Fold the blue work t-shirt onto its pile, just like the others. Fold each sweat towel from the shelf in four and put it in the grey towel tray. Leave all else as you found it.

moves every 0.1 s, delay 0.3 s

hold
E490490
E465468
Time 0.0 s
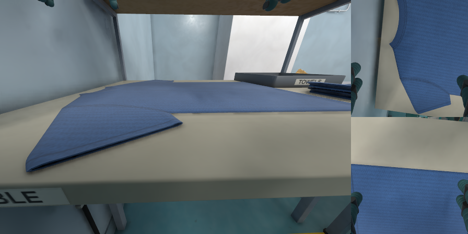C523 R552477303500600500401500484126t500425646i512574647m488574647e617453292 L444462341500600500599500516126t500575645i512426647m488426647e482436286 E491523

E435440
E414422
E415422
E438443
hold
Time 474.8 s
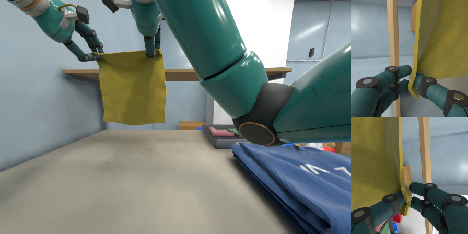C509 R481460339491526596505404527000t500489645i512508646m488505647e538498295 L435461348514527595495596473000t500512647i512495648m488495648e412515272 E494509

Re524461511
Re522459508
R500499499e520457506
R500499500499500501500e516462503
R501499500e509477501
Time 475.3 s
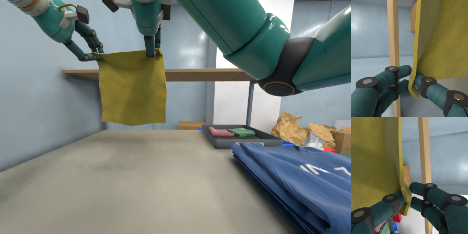C509 R482463342492526596505404527000t500489645i512508646m488505647e552480305 L436463352514527595495596473000t500512647i512495648m488495648e413518276 E494509

Re503493500
hold
R499499500
hold
hold
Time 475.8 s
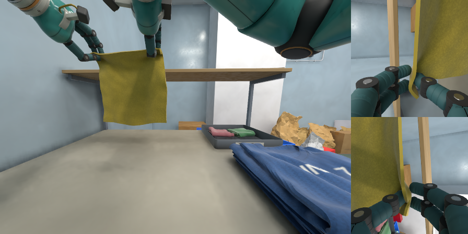C509 R482463342492527596505404527000t500489645i512508646m488505647e556469306 L436464352514528595495596473000t500512647i512495648m488495648e413518276 E494509

hold
hold
hold
hold
hold
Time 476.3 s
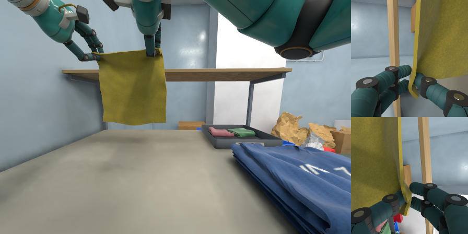C509 R482463342492527596505404528000t500489645i512508646m488505647e556470306 L436464352514528595495596473000t500512647i512495648m488495648e413518276 E494509

hold
hold
R504503500500499500500 L504503498499499500500
R509507500499498500500 L508507495498498500500
R515512500497497500500 L513512493497497500500
R519515499496496501500 L517515492497496501500
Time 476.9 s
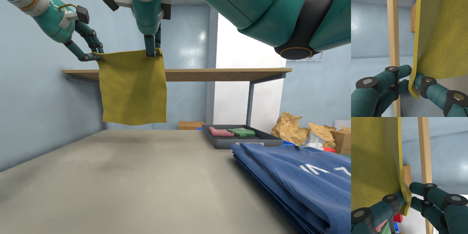C509 R482463342491527596505404528000t500489645i512508646m488505647e557470306 L436464352514528595495596473000t500512647i512495648m488495648e414518276 E494509

R520518499496495501500 L519517492496495501500
R521519499496495501500 L520518491496495500500
R521519499496495500500e532511494 L520519491496495500500
R521519498496495500500e533509492 L520519492495495501500
R521519498495496501500 L520518492495496501500
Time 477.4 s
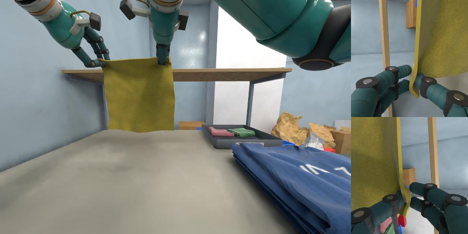C509 R491471342484532593504406533000t500489645i512508646m488505647e571477305 L444471348507533594496594467000t500512647i512495648m488495648e419521275 E494509

R521518499495497501500 L520518493495496500500
R521519498495498500500 L520520493494497500500
R520519497495499500500 L520519494494499500500
R519520496494500500500 L520520494494500500500
R519519495494500500500 L519520495494500501500
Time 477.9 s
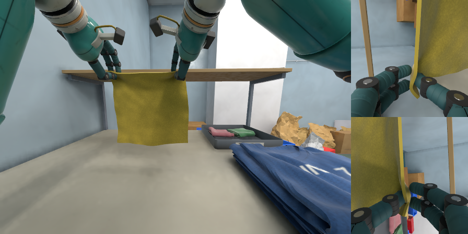C509 R502481341477540589502409541000t500489645i512508646m488505647e587483300 L455482343499541591498591459000t500512647i512495647m488495648e426525275 E494509

R518518494494500500500 L518518495494500500500
R517517494495500500500e520503489 L517516496494500500500
R514514495496500500500 L514514497495500500500
R510510496496500500500 L510510498497501500500
R505505498 L505505499
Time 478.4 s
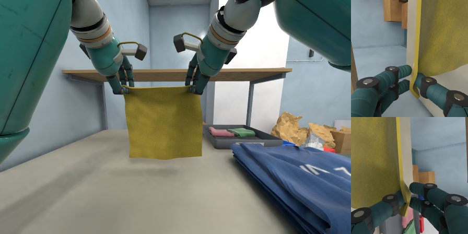C509 R512492338476549584502414551000t500489645i512508646m488505647e598487293 L465492340499551586498586449000t500512647i512495647m488495648e432527274 E494509

L502502499
hold
L500500500
hold
hold
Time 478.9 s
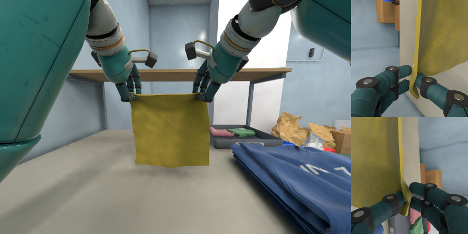C509 R516495337476552582502416554000t500489645i512508646m488505647e601487291 L469496339499554584497584446000t500512647i512495647m488496648e434528273 E494509

hold
L499499500
hold
hold
hold
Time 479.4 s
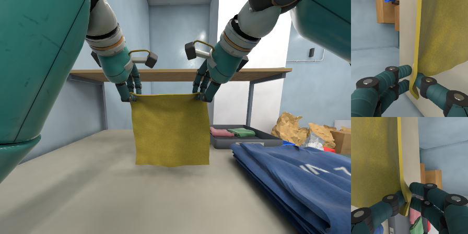C509 R516495337476552582502416554000t500489645i512508646m488505647e601487291 L469496339499554584497584446000t500512647i512495647m488496648e434528273 E494509

hold
hold
hold
hold
hold
R500502501 L500503500
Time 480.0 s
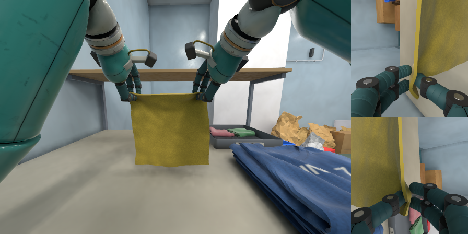C509 R516495337476552582502416554000t500489645i512508646m488505647e601487292 L469496339499554584497584446000t500512647i512495647m488496648e434528273 E494509

R500505501 L500506501499499500500
R500508502499500501500 L500508502
R500509502 L501508502
R500509503499500500500 L501509503499500500500
R501510504499500500500 L500510505
R501510507498500500500 L500510507499500501500
R501511509498500500500 L500510508498500501500
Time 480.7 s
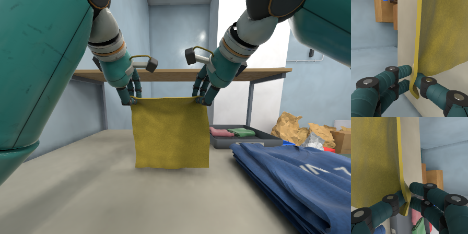C509 R516499338476553581503417555000t500489645i512508646m488505647e602490291 L469499340499555583498583445000t500512647i512495647m488496648e434530272 E494509

R500510511498500500500 L500510511497500500500
R500510513498500501500 L500511514
R501510515497500501500 L501510515498500500500
R501510515 L501510514497500500500
R501510514498500500500 L500510514
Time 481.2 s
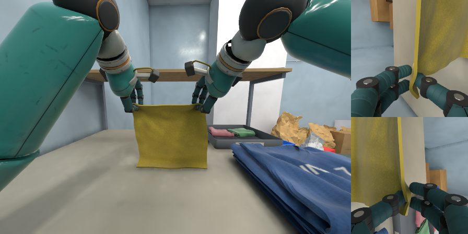C509 R516504342476556580503418558000t500489645i512508646m488505647e602492290 L469505344498558581497581442000t500512647i512495647m488496647e434531271 E494509

R501511513498500500500e500500500 L500511514499500500500
R500511513498500500500 L500511513498500500500
R501511513 L500511513
R501512513498500500500 L500511513499500500500
R501511512 L500512512498500500500
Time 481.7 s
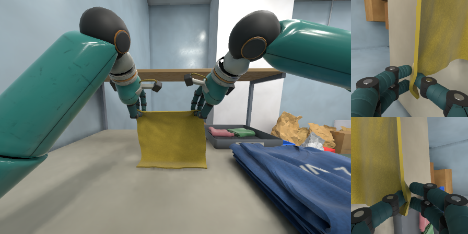C509 R516510350476559577503421561000t500489645i512508646m488505647e602493290 L469511352498561579497579439000t500512647i512495647m488496647e434530271 E494509

R500511512499500500500 L500511512498500500500
R501512513498500500500 L500512513
R501512513 L500512513499500500500
R501513513499500500500 L501512513498500500500
R500513513498499500500 L501512513
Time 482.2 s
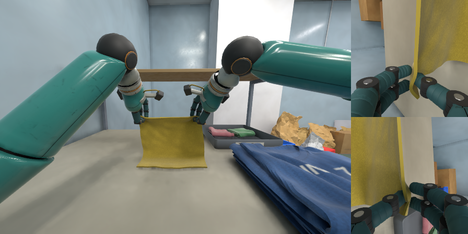C509 R517517358476562575503423564000t500489645i512508646m488505647e601496290 L470518360498564577497577436000t500513647i512495647m488496647e435530272 E494509

R501513514 L500513514499500500500
R501513513499500501500 L500513513498500500500
R501513511498500501500 L500513512
R501514509498500500500 L500514510499500500500
R500514507 L500514507499500500500
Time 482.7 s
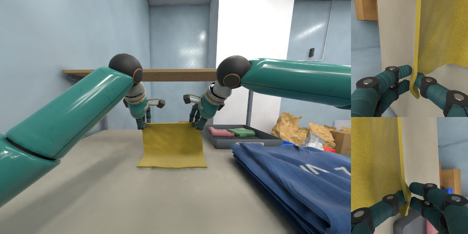C509 R517523364475563573503425566000t500489645i512508646m488505647e599499290 L470524366498566575497575434000t500513647i512495647m488496647e436528273 E494509

R500515503 L500515503
R500515500e500505498 L500516500
R500517497501500500500e501506496 L500517497501501500500
R500518495502500500500 L500517495502501500500
R500517494502500500500 L499517494502500500500
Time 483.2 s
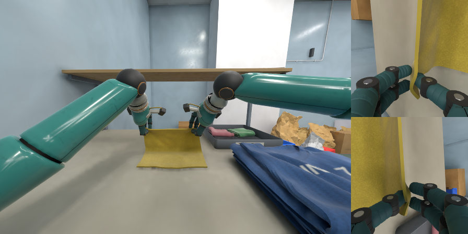C509 R516529365475565572503426568000t500489645i512508646m488505647e596499287 L469530367497568574498574432000t500513647i512495647m488496647e436527268 E494509

R500516493502500500500 L500516493502500500500
R500513492502500500500 L500513492502500500500
R500512490502500500500 L500512490502500500500
R500510489 L500510489502500500500
R500510488501500500500 L499510488e493509489
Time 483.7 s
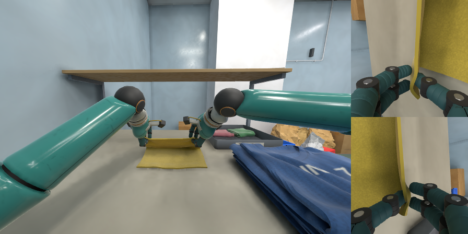C509 R517540365475562574503424565000t500489645i512508646m488505647e598508286 L470541367498565576497576435000t500513647i512495647m488496647e435536265 E494509

R499508488502500500500 L499508488501500500500
R499506488 L499506488501500500500
R499504489501500500500 L499505489501500500500
R500504490501500500500 L500504490501500500500
R500504492 L500503492501500500500
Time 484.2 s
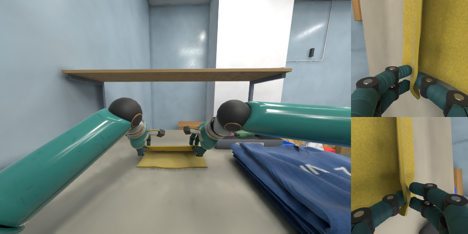C509 R516545359475560576503422563000t500489645i512508646m488505647e600512283 L470546361498563578497577437000t500512647i512495647m488496647e432541259 E494509

R500503494e502500499 L500502494
R500501496 L499502497
hold
hold
L500500500
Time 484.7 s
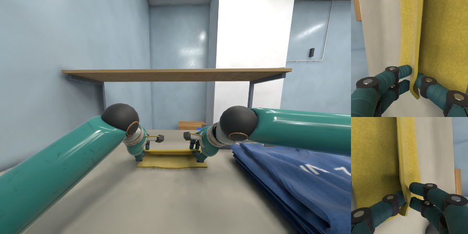C509 R516547354475559577503421562000t500489645i512508646m488505647e601513281 L470548356498562579497578438000t500512647i512495647m488496647e431543255 E494509

hold
R501501498501501499500 L501501497501500500500
R502501496 L502501495
R502502493 L503502492
R503502492 L503503490
R504503491 L503504489
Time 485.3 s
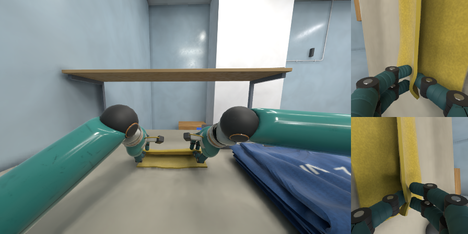C509 R515545350476559577503421561000t500489645i512508646m488505647e600511278 L469546352498561579497579439000t500512647i512495647m488496647e430541251 E494509

R504503491 L504503490
R503503491 L504503490
R503502491 L503503490
R503502492 L503503491
R502502494 L502502494
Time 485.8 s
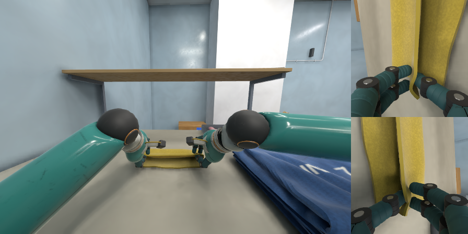C509 R517546346476559577503421561000t500489645i512508646m488505647e602512275 L470547346498561579497579439000t500512647i512495647m488496647e431544247 E494509

L501501497
Lm500514493
Rt500507496i500496497m500495496 Lt500488494i500506496m500506496
Rt500496499i500507499m500508499 Lt500501498i500492499m500492499
Rt500488501i500514501m500517500 Lt500511498i500483499m500483499
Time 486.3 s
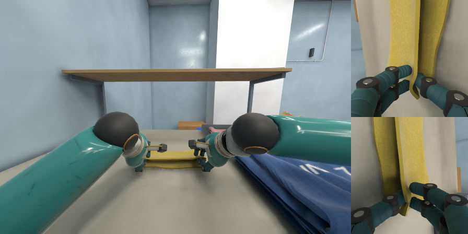C509 R518547343476559577503421561000t500489645i512508646m488505647e604513274 L471548344498561579497579439000t500512647i512495647m488495647e431545244 E494509

Rt500486501i500515501m500518500 Lt500513500i500482500m500482500
Rt500489501i500510501m500512501 Li500487500m500487500
Rt500496500 Lt500504500i500495500m500494500
Ri500501500 Lt500501500
hold
R501499500
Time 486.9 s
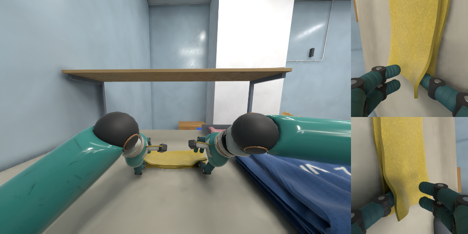C509 R518547343476559577503421561030t500476645i512523646m488523647e604513274 L471548344498561579497579439030t500524645i512477646m488477646e431545244 E494509

R501499501 L500499501t500501500
R500498502 L500498502
R500497503 L500497502
R500496503 L500497503
R500496503 L501496503
R500496502 L501496502
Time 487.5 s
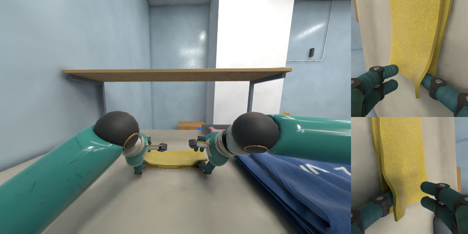C509 R518546344476559577503421561030t500476645i512523646m488523647e604513274 L471547344498561579497579439030t500524645i512477646m488477646e431544245 E494509

R500497502 L500497502
R500498502 L500498502
R500499501
R500499498 L500499498
R500500494e502497500 L499499494
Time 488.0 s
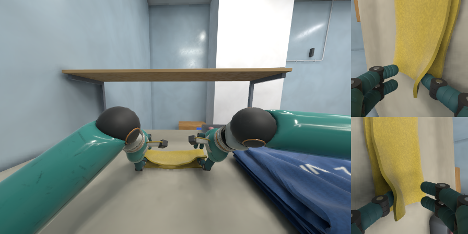C509 R518544345476559577503421561030t500476645i512523646m488523647e603512275 L471546345498561579497579439031t500525645i512477646m488477646e432544247 E494509

R500500490 L499499490
R499498488 L500499488
R499498486 L500498486
R499496485 L499496485
R499493484 L499494485
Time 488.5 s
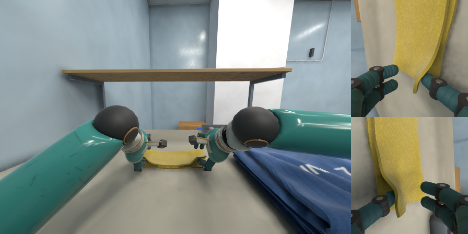C509 R519546345476559577503421561030t500476645i512523646m488523647e605514277 L472547346498561579497579439031t500525645i512477646m488477646e432547248 E494509

R499490485500500499500 L499491485
R499488487 L500487487e497500499
R499485490 L500485489
R500484493 L500484493
R500485496 L500485496
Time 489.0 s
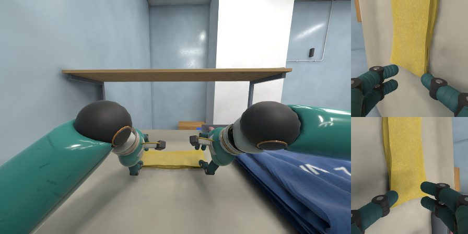C509 R519543337477559577503421561030t500476645i512523646m488523647e606514276 L472544338498561579497579439031t500525645i512477646m488477646e431549245 E494509

R500491498 L500491498
L500497499
hold
hold
R499498501499499498500t500495500i500505500m500505500 L499498501t500504500i500495500m500496500
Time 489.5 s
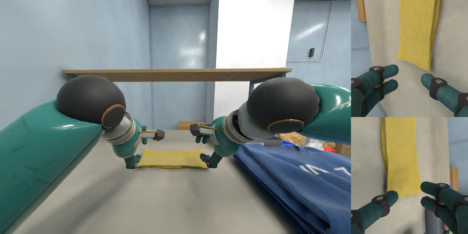C509 R519536334477559577503421561030t500476645i512523646m488523647e606512277 L472537335498561579497579439031t500525645i512477646m488477646e432548247 E494509

R498497502498497496500t500487500i500513500m500513500 L497495502501501499500t500513500i500487500m500487500
R497496503497496494500t500481500i500519500m500519500 L495493503t500519500i500481500m500481500
R497495503496495492500e495485513 L494493503
R496494503495494491500e493482516 L493491504501500500500
R496494504494493489500t500497500 L492489504502501499500
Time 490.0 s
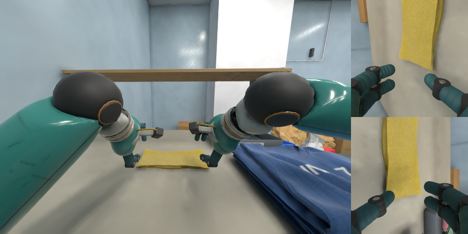C509 R518535335478563574494423564059t500461645i512537647m488537647e605510280 L471535336499561580497580439059t500539646i512463647m488463647e431547247 E494509

R494495505494492488500 L492488505
R493494506494492487500 L491486505501501499500
R493495506493492486500 L490487505501501499500
R493495506493492486500 L490487505502501499500
R493496506493491487500 L490487506502501500500
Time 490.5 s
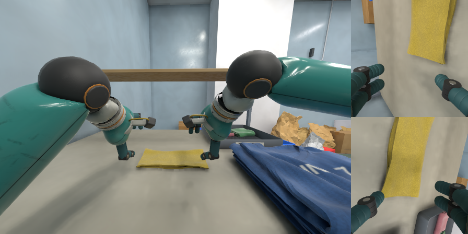C509 R514530334483575564469434568069t500456645i512543646m488543647e599498286 L465526335501559581498581441069t500544645i512458646m488457646e428543247 E494509

R493497506493491487500 L489487506502501500500
R492498506493492486500 L489487506502501499500
R492498507493492486500 L490488505
R492498507493491488500 L490488505502501500500
R492499507493489490500 L489488506502500500500
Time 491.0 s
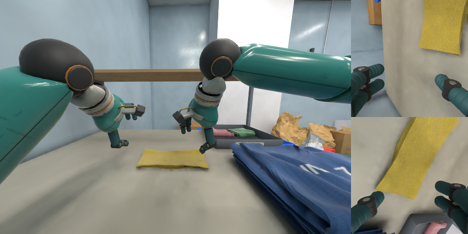C509 R510528337495585552443455569069t500456645i512543646m488543647e588490294 L459519338503556583498583444070t500544645i512458646m488457646e425541250 E494509

R492500508493487493500 L489488506502500500500
R492501508492486496500 L489488506502500500500
R493502509492486497500 L489488506503500500500
R492502509492485497500 L489488506503500500500
R492504509491485497500 L489488506502500500500
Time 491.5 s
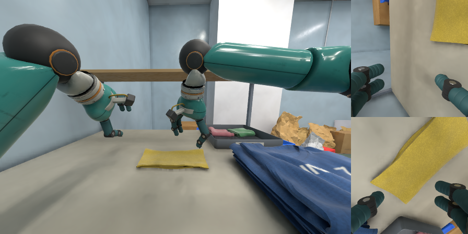C509 R506529341498592539423474558069t500456645i512543646m488543647e580485298 L453513341504553585498585447070t500544645i512458646m488457646e422538253 E494509

R492505509491485498500 L489488506502500499500
R491506510492485498500 L489489506503500500500
R491507510492485497500 L488489506503500500500
R491508510492485497500 L488489506502500500500
R491508510492485498500 L488489506502500500500
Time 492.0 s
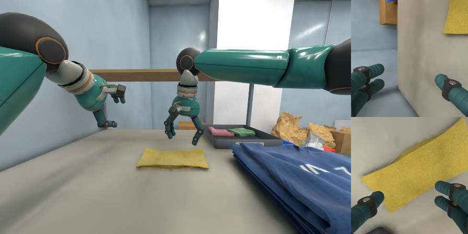C509 R502531346494597522408486537069t500456645i512543646m488543647e574484300 L447506345504549587498587451070t500544645i512458646m488457646e418536255 E494509

R491508510492486498500 L489490506502500500500
R491508509493487498500 L490491505502500500500
R492508508494489498500 L491492504502500500500
R494507507495491498500 L493493504502500500500
R495505505497493498500 L494494504
